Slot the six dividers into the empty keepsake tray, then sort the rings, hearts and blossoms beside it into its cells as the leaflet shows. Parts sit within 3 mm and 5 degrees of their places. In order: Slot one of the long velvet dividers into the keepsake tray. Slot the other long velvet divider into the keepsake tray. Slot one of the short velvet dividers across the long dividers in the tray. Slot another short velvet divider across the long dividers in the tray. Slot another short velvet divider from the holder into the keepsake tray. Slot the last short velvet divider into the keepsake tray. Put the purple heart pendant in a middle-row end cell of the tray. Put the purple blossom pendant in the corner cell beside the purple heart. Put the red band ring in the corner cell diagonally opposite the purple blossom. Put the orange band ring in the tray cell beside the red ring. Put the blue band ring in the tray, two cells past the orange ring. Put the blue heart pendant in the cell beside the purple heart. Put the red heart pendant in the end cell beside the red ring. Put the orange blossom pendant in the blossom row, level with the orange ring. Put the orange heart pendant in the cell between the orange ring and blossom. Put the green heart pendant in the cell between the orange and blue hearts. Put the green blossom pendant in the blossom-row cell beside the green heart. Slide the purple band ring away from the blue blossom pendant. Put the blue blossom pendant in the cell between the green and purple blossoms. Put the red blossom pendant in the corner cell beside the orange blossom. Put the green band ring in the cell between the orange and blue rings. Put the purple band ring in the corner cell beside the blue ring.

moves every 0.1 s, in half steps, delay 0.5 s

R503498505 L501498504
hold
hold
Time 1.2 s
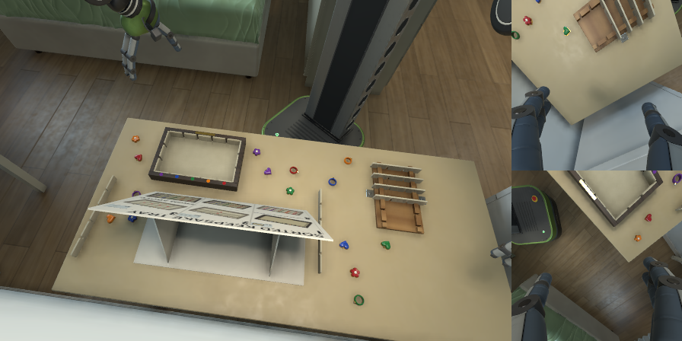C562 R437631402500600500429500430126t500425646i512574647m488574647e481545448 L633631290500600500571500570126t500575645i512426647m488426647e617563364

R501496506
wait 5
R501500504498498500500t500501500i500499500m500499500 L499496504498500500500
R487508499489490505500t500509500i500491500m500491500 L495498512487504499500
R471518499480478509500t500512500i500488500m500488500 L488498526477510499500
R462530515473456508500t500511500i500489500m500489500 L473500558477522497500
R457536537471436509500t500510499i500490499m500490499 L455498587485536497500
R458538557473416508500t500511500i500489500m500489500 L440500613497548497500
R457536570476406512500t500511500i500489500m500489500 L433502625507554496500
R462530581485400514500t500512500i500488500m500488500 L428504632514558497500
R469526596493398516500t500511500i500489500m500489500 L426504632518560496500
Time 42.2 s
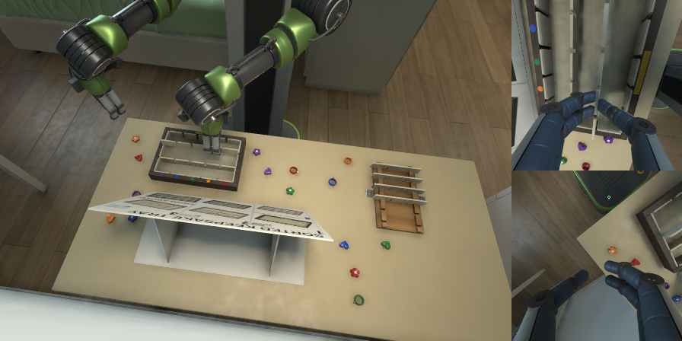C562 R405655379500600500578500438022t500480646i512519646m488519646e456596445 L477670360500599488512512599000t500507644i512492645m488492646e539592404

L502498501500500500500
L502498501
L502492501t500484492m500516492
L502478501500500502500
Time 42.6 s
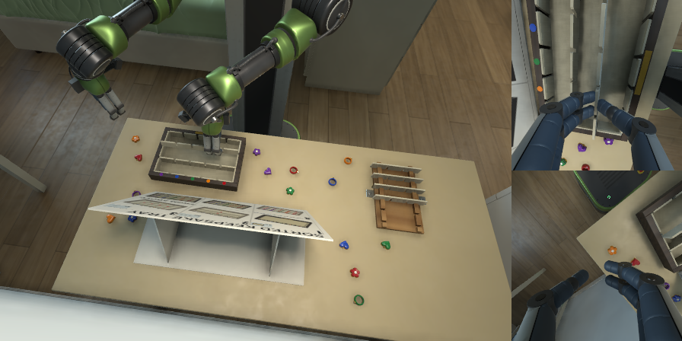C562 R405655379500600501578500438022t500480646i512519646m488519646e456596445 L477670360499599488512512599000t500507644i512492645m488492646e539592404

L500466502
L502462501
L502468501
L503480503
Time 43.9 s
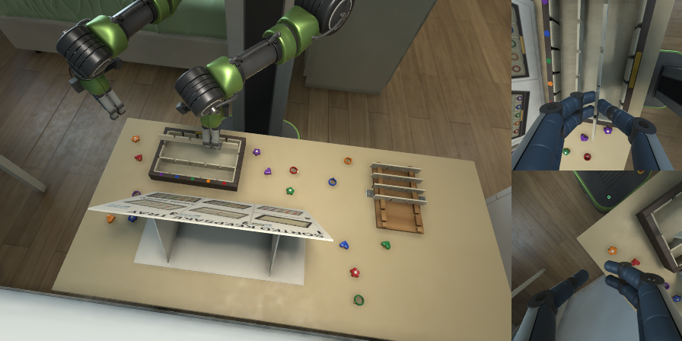C562 R405655379500600500578500438022t500480646i512519646m488519646e456596445 L477663360499599489512512599000t500507644i512492645m488492646e541593405

hold
L500500502
hold
hold
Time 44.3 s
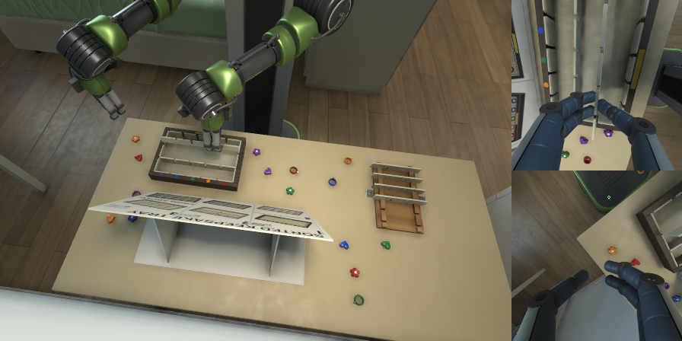C562 R405655379500600500578500438022t500480646i512519646m488519646e456596445 L478666360500599489513511598000t500507644i512492645m488492646e540593405

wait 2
L502504501
L502508501498498500500
L502510501
L502510501
L502510501
L502510501
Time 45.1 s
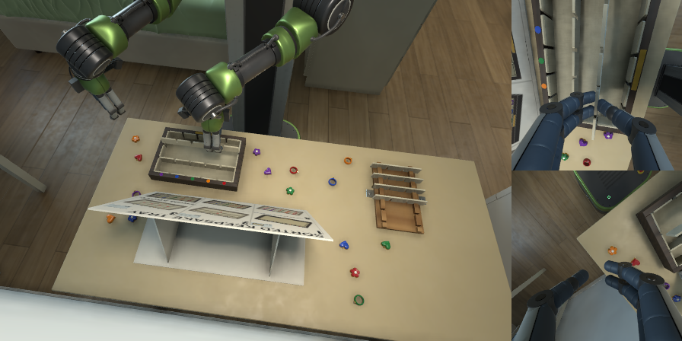C562 R405655379500600500578500438022t500480646i512519646m488519646e456596445 L478667360500599488513512598000t500507644i512492645m488492646e540592405

L502508501
L504506501
hold
L502500501
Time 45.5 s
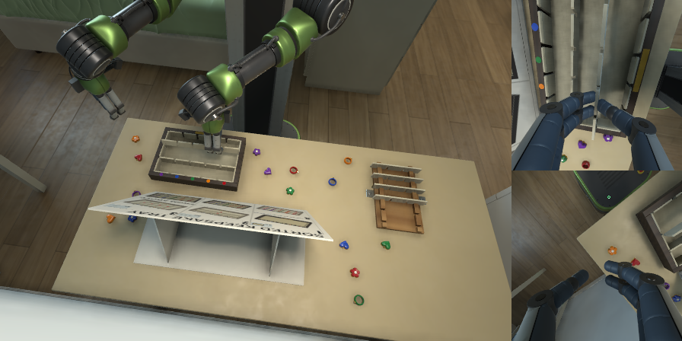C562 R405655379500600500578500438022t500480646i512519646m488519646e456596445 L478669360500599488512512598000t500507644i512492645m488492646e540592405

L504500501500500498500
hold
hold
hold
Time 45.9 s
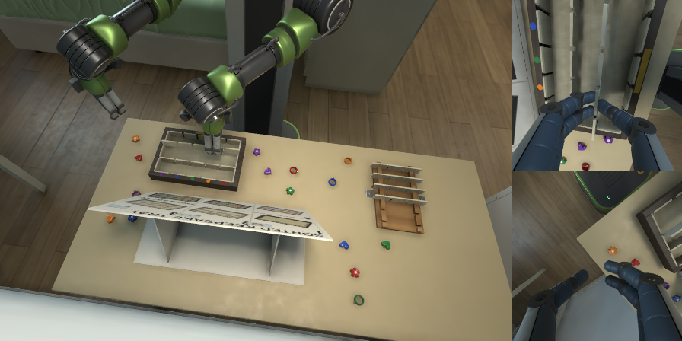C562 R405655379500600500578500438022t500480646i512519646m488519646e456596445 L478670360499599488512512598000t500507644i512492645m488492646e540592405

hold
L506486501501500498500
L506472501
L504464501
L500466502
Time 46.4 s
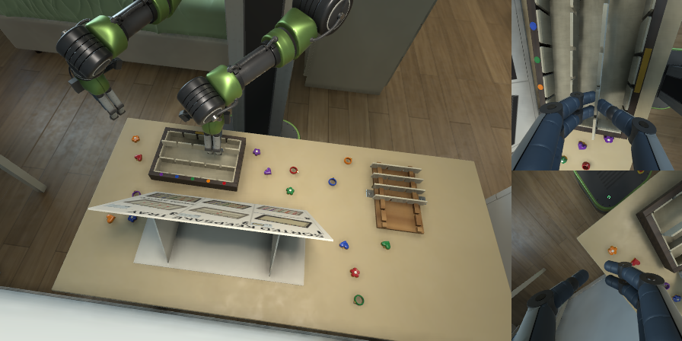C562 R405655379500600500578500438022t500480646i512519646m488519646e456596445 L478670360500599487512512598000t500507644i512492645m488492646e540592405

L500476502
hold
L502496501
hold
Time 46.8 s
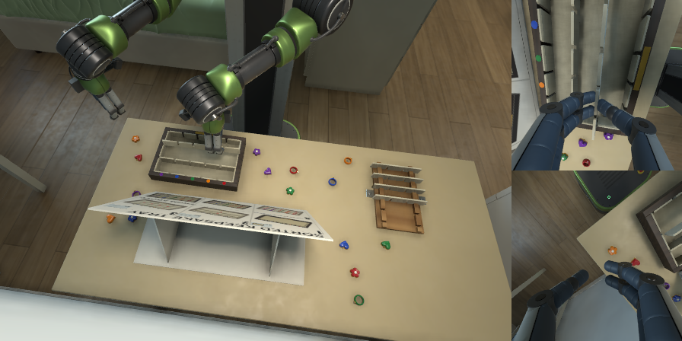C562 R405655379500600500578500438022t500480646i512519646m488519646e456596445 L479668360501599488512512599000t500507644i512492645m488492646e540592405

hold
hold
L501500504496500499500
L499502504495502497500
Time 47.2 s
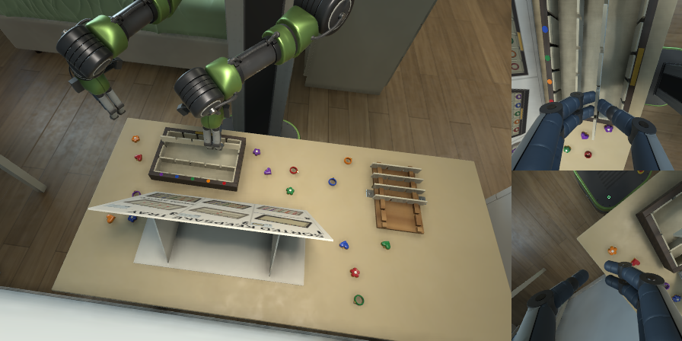C562 R405655379500600500578500438022t500480646i512519646m488519646e456596445 L478663360501599488513512599000t500507644i512492645m488492646e540593405

L497510505496502491500
L497516505499502486500
L497514503501500487500
Lt500485493i500515493m500517492
L500502502
hold
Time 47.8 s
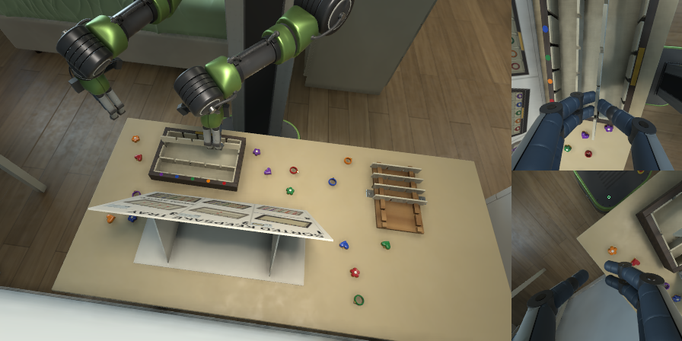C562 R405655379500600500578500438022t500480646i512519646m488519646e456596445 L478663360502599486513513598000t500507644i512492645m488492646e540593405

hold
hold
hold
L502500500
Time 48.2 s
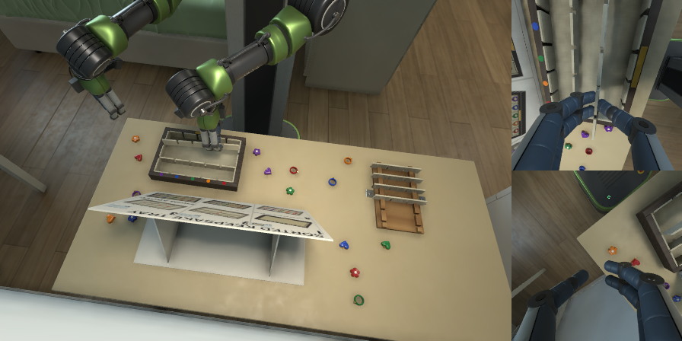C562 R405655379500600500578500438022t500480646i512519646m488519646e456596445 L478666360509599486514512598000t500507644i512492645m488492646e536591403

L501504498
L503508497
L502510500
L502510501
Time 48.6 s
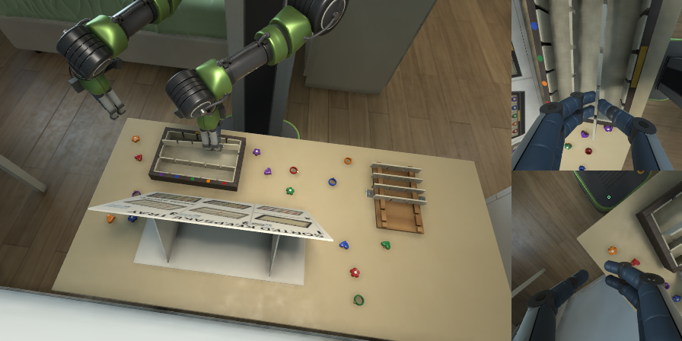C562 R405655379500600500578500438022t500480646i512519646m488519646e456596445 L478666360509599487514512598000t500508644i512492645m488493646e536591403

L502510501
L500510502
L499506502
L499504502500500502500
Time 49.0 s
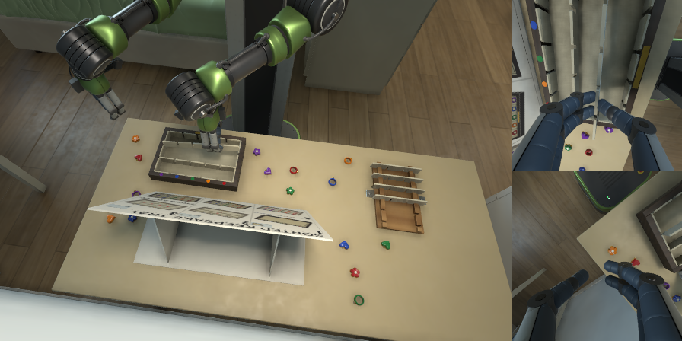C562 R405655379500600500578500438022t500480646i512519646m488519646e456596445 L478667360509599487514512598000t500508644i512492645m488493646e536591403

L499504502501500504500
L500508502501500506500
L500510502502500508500
L500510502
